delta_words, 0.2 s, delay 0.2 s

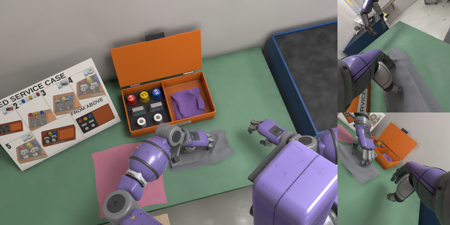R 295 1213 452, -16 97 20, -61 -25 75, 40, tips 15 19 124, 24 74 125, 6 74 126, -10 40 66. L 78 1285 426, 1 100 0, -97 1 -24, 66, tips 15 -6 124, 21 -87 125, 4 -87 125, -13 -88 121. Base. Camera 1300, -2 91 41, 100 3 0

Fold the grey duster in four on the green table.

R right 0 tipaway 0 open 1t500500500i500500500m500500500r500500500 L down 2 tipaway 0 close 18t500488500i500511500m500511500r500512500 B500500500
